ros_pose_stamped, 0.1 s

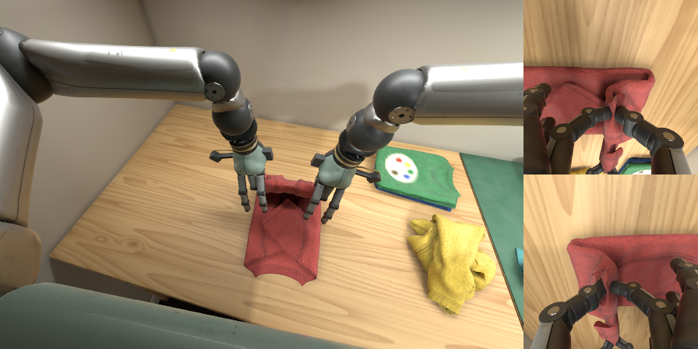R 480 -74 110, 8 20 -98, -100 0 -8, 0, tips 0 -12 143, 23 78 145, 0 6 142, -23 77 145. L 481 78 110, 9 -20 -98, 100 1 9, 0, tips 0 12 142, 23 -78 145, 0 -5 143, -23 -78 145. Base. Head 10 52. Camera 129 13 600, 60 11 -79, 17 -99 0
right_pose: {position: {x: 0.4802, y: -0.0737, z: 0.1098}, orientation: {x: -0.706, y: 0.699, z: 0.042, w: 0.101}}
right_gripper: {position: 0.0002}
right_thumb: {thumb_x: 0.0000, thumb_y: -0.0122, thumb_z: 0.1431}
right_index: {index_x: 0.0230, index_y: 0.0776, index_z: 0.1447}
right_middle: {middle_x: 0.0000, middle_y: 0.0057, middle_z: 0.1422}
right_ring: {ring_x: -0.0230, ring_y: 0.0774, ring_z: 0.1451}
left_pose: {position: {x: 0.4813, y: 0.0782, z: 0.1100}, orientation: {x: 0.704, y: 0.702, z: -0.041, w: 0.103}}
left_gripper: {position: 0.0000}
left_thumb: {thumb_x: 0.0000, thumb_y: 0.0124, thumb_z: 0.1425}
left_index: {index_x: 0.0230, index_y: -0.0777, index_z: 0.1449}
left_middle: {middle_x: 0.0000, middle_y: -0.0053, middle_z: 0.1427}
left_ring: {ring_x: -0.0230, ring_y: -0.0778, ring_z: 0.1449}
base: {forward: 0.0000, left: 0.0000, turn_left: 0.000}
head: {pan: 0.173, tilt: 0.906}

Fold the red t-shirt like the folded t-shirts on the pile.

right_pose: {position: {x: 0.4529, y: -0.0744, z: 0.1031}, orientation: {x: -0.706, y: 0.699, z: 0.040, w: 0.105}}
right_gripper: {position: 0.0000}
right_thumb: {thumb_x: 0.0000, thumb_y: 0.0127, thumb_z: 0.1298}
right_index: {index_x: 0.0230, index_y: 0.0772, index_z: 0.1449}
right_middle: {middle_x: 0.0000, middle_y: -0.0253, middle_z: 0.1220}
right_ring: {ring_x: -0.0230, ring_y: 0.0774, ring_z: 0.1455}
left_pose: {position: {x: 0.4550, y: 0.0777, z: 0.1032}, orientation: {x: 0.704, y: 0.702, z: -0.038, w: 0.105}}
left_thumb: {thumb_x: 0.0000, thumb_y: -0.0115, thumb_z: 0.1294}
left_index: {index_x: 0.0230, index_y: -0.0782, index_z: 0.1448}
left_middle: {middle_x: 0.0000, middle_y: 0.0266, middle_z: 0.1206}
left_ring: {ring_x: -0.0230, ring_y: -0.0783, ring_z: 0.1451}
